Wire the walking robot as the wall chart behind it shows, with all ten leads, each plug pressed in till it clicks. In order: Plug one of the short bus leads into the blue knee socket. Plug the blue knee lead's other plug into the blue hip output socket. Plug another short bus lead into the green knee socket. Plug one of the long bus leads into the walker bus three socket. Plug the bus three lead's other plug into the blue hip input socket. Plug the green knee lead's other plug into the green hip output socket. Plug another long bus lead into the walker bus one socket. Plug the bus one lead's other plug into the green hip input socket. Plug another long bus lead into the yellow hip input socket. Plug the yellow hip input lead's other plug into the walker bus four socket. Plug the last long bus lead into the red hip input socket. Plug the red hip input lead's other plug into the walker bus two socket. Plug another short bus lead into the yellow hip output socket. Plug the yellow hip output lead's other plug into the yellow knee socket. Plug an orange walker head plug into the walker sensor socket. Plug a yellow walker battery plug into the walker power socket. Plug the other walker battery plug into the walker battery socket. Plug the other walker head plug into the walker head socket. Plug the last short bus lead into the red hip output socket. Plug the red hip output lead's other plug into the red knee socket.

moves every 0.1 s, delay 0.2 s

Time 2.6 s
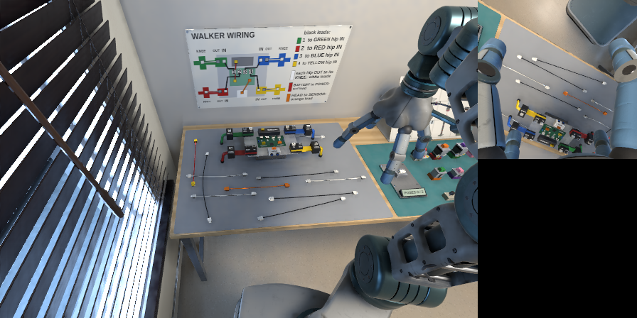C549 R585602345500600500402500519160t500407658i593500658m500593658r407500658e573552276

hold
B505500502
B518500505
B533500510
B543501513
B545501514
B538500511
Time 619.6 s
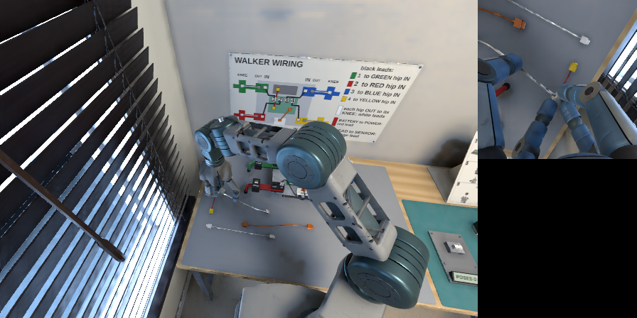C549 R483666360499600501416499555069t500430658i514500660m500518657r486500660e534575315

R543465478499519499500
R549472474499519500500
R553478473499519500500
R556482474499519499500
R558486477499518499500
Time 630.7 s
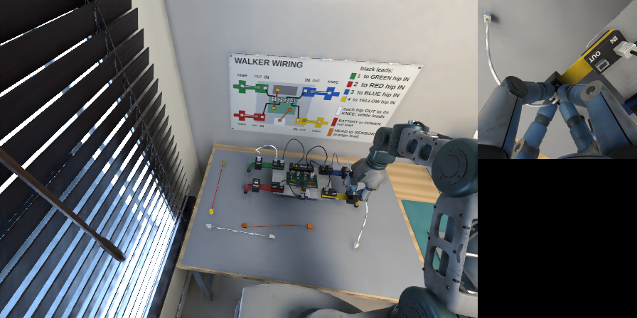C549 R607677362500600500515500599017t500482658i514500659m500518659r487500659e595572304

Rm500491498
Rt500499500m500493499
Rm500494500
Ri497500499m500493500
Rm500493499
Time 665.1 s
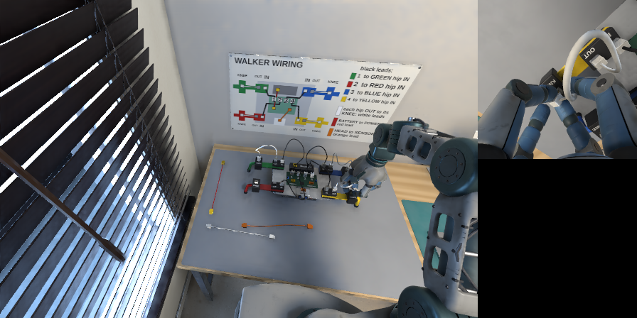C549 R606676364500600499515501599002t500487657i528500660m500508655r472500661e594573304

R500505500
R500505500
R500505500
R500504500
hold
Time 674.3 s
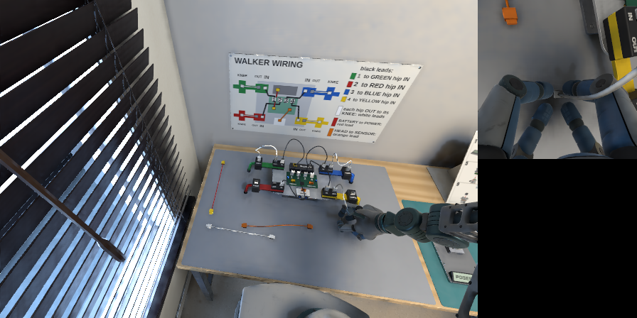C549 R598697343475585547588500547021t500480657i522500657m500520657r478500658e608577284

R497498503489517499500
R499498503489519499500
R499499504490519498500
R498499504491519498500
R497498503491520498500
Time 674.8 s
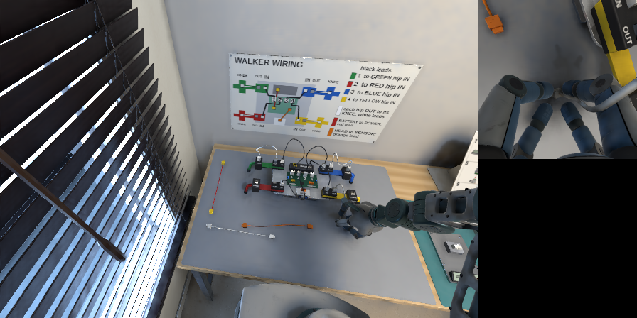C549 R598696345489593536598505518021t500480657i522500657m500520657r478500657e599572288

R498498503491520497500
R498499504492518496500
R498499503494516496500
R499499502496510497500
hold
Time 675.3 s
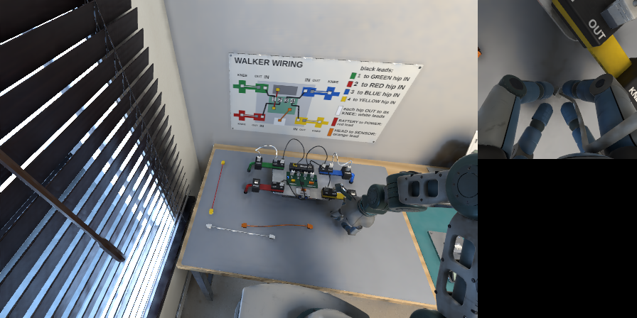C549 R597696346502597524599501486021t500480657i522500657m500520657r478500657e591570295

hold
hold
hold
hold
hold
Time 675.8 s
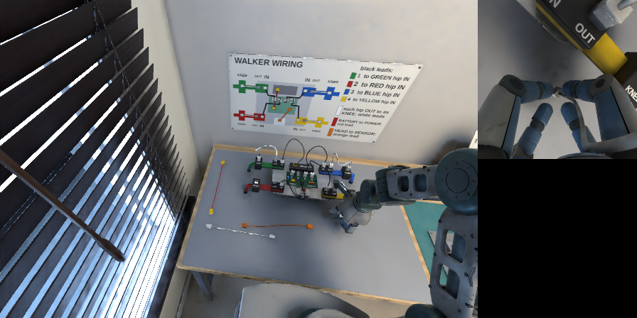C549 R597695346505598522598499480021t500480657i522500657m500520657r478500657e590570296

R500501500
R500505500499502501500
R501509500498504501500
R501510500
R502508501
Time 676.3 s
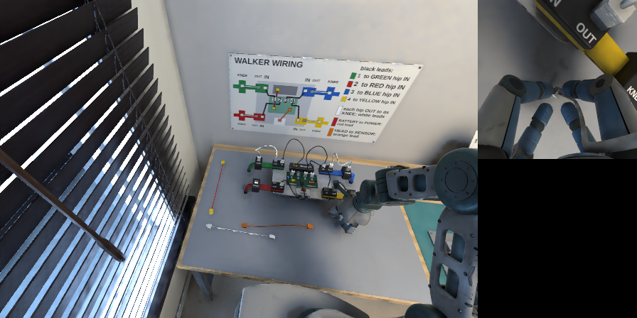C549 R597697346505598520598500478021t500480657i522500657m500520657r478500657e590571297

R502505501
hold
hold
Ri501500501
Rr506500500
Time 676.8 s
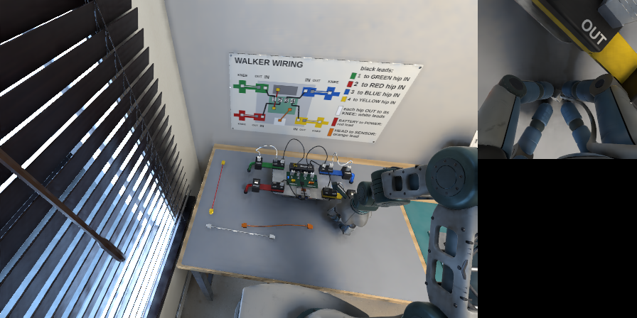C549 R597700346506598520597499478021t500480657i522500657m500520657r478500657e590572299

Ri494500500
Ri494500500r506500500
Ri494500500r506500500
Ri494500500r506500500
Ri494500500r506500500
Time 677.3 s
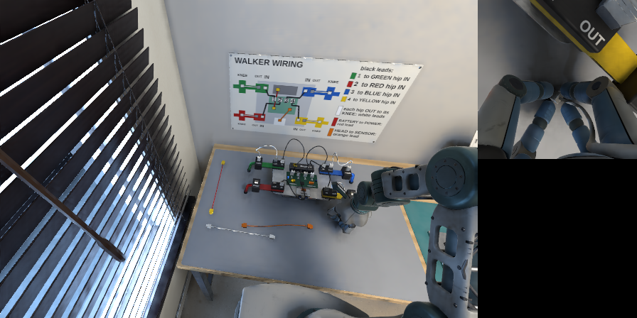C549 R597700346506598520597499477021t500480657i517500658m500520657r484500658e590572299

R500500500500500501500i494500500r506500500
Ri494500500
Ri493500499r508500498
Ri492500498r511500496
Rr514500493
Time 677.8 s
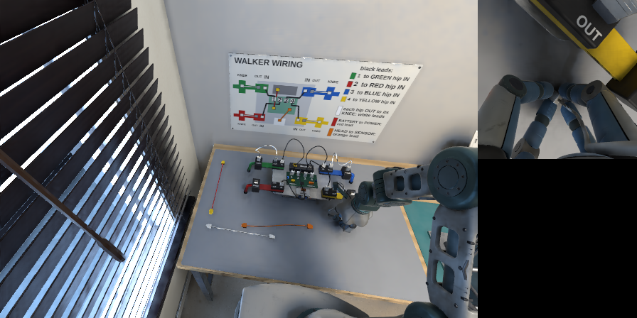C549 R597699346505598520597500477021t500480657i516500661m500520657r486500660e590572299

hold
hold
hold
Rt500502500m500498500r502500498
Rt500504500m500496500r503500497
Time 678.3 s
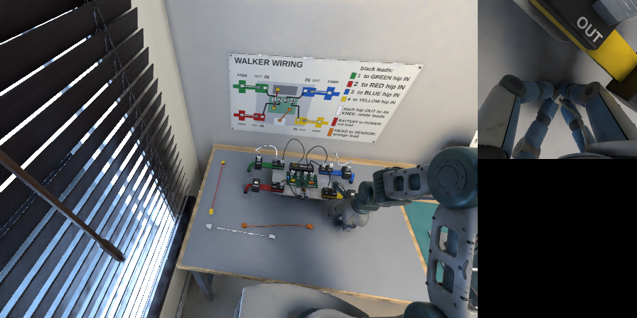C549 R597700346505598520597500477021t500480657i517500662m500520657r489500659e590572299

hold
Rr507500496
Rr512500494
Rt500501500r513500493
Rt500502500r513500494
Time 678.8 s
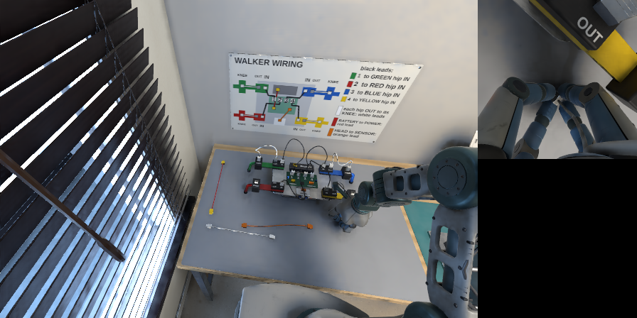C549 R597700346505598520597500477014t500483657i515500661m500516657r486500659e590572299

hold
hold
hold
R500498499
R500496497
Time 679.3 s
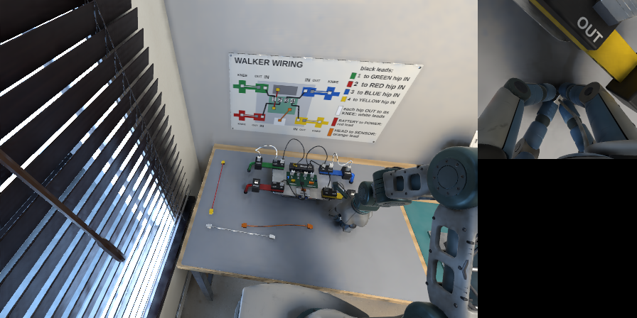C549 R597700346505598520597500477013t500484658i516500662m500516657r488500659e590572299

R499494496e499496490
R499493495
R499495497
R500498499
hold
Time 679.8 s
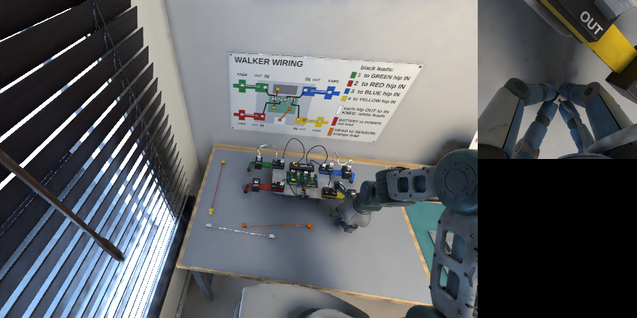C549 R597696344505598520597500477013t500484658i516500662m500516657r488500659e590570295

hold
R500496499i491500496m500495500r502500499
R499493497
R499494497m500495500
Rm500495500
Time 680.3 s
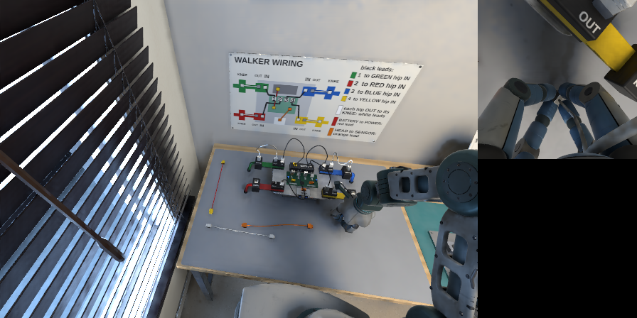C549 R597695344505598520597500477010t500484658i515500661m500513658r486500659e590569294

Rm500497500
Rt500509495i479500489m500488493r517500491
Rt500518490i467500479m500476483r530500481
Rt500523485i458500469m500467474r539500471
Rt500522486i459500469m500469476
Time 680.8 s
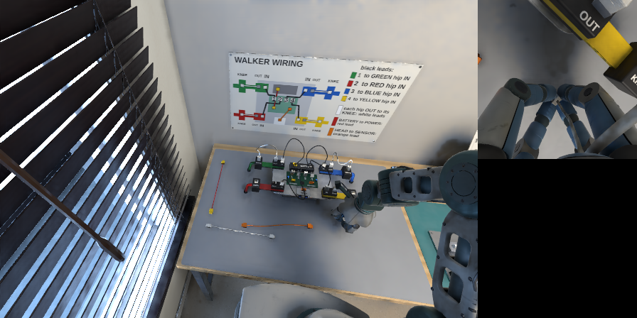C549 R597694343505598520597500477004t500486657i513500660m500510657r486500659e590568294

Rm500469476r537500472
Rt500520489i480500488r517500490
Ri506500500r494500500
hold
Rt500520488i506500500r494500500
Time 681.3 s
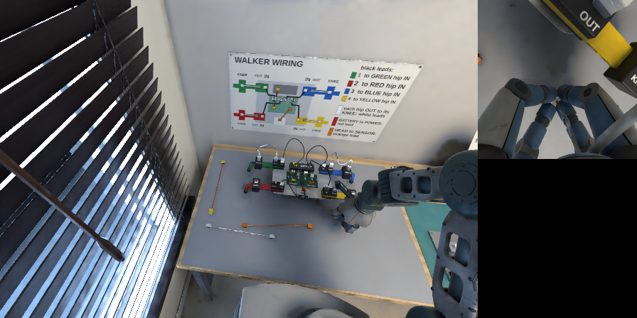C549 R597694343505598520597500477003t500487657i513500660m500509656r486500658e590568294

Ri506500500r494500500
Rt500521487i507500500m500471478r494500500
Ri508500501r492500501
hold
hold
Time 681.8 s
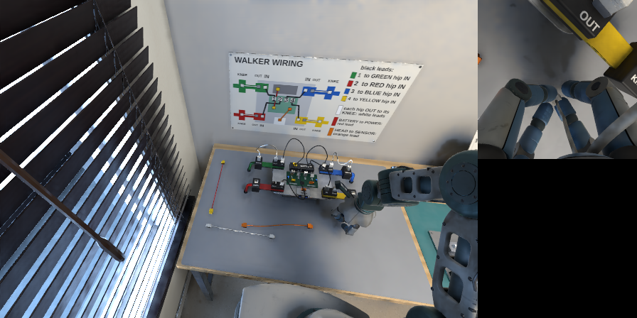C549 R597694343505598520597500477002t500486657i525500660m500508656r475500659e590568294

hold
R501488499500499500500
R502474498499497500500
R504464498496493499500
R505462500494489499500
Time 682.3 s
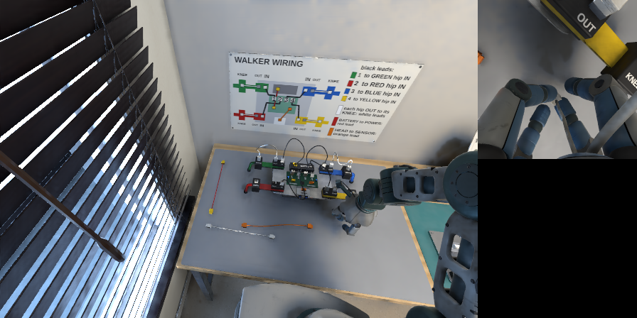C549 R597687343504598519598499481002t500486657i527500661m500508656r472500659e590565290

R506468506492481499500
R509476509492474499500
R509482512492470499500
R510485513492469499500
R509488514493468500500
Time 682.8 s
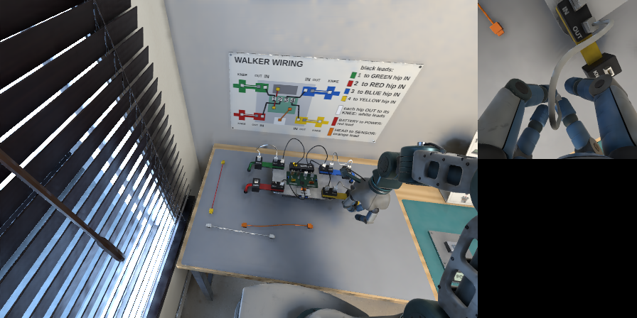C549 R601673346501600507597497523002t500486657i527500661m500508656r472500659e591561286

R508490515494468500500
R506493516496468500500
R504497518498468500500
R503500519500468500500
R503500519500468500500e503511512
